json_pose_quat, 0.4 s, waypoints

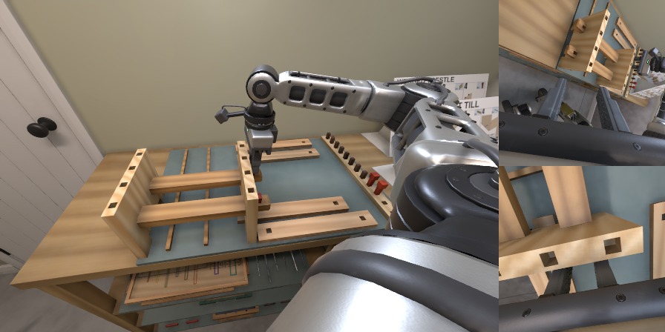R 386 -321 139, 5 5 -100, 84 -54 1, 28. L 437 162 326, 13 -68 -72, -33 -72 62, 44. Base. Camera 104 -56 461, 57 -51 -64, -66 -75 0
{"right": {"position": [0.386, -0.321, 0.139], "rotation": [0.012, -0.878, -0.477, -0.033], "gripper": 0.028}, "left": {"position": [0.437, 0.162, 0.326], "rotation": [0.352, 0.919, -0.131, 0.120], "gripper": 0.044}, "base": [0.000, 0.000, 0.000]}

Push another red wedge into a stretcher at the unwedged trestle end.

{"right": {"position": [0.334, -0.381, 0.159], "rotation": [0.017, -0.878, -0.478, -0.030]}, "left": {"position": [0.437, 0.163, 0.327]}, "base": [0.000, 0.000, -0.001]}
